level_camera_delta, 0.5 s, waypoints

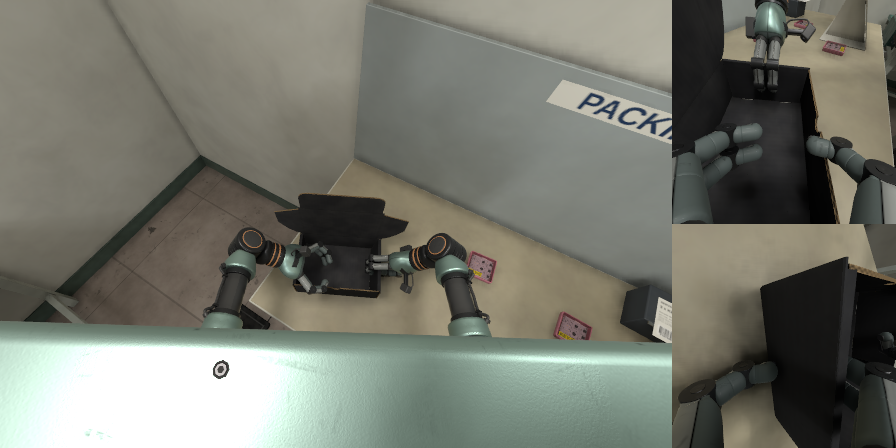R 114 810 271, -62 78 5, -78 -62 6, 20, tips 0 -15 125, 12 23 130, -12 23 130. L -19 752 248, 82 57 -8, -8 -2 -100, 42, tips 0 31 130, 12 -29 130, -12 -29 131. Base. Head 2 62. Camera 1629, 0 88 47, 100 0 0

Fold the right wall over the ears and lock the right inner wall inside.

R500500501499500500482t500512497i500485492m500485493 L500508500503500500499t500498501i500500500m500499500 B500500500
